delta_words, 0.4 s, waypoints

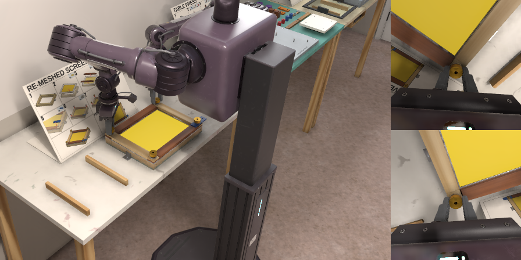R -89 1063 1585, 0 100 0, -77 0 -63, 25. L -248 1063 1368, 0 100 0, -8 0 -100, 25. Base. Camera 1131, 4 61 79, 100 -7 0

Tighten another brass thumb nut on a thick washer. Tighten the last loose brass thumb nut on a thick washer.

R right 1 up 1 near 1 ccw 1 open 15 L right 1 up 1 away 1 tipaway 0 open 10 B500500500
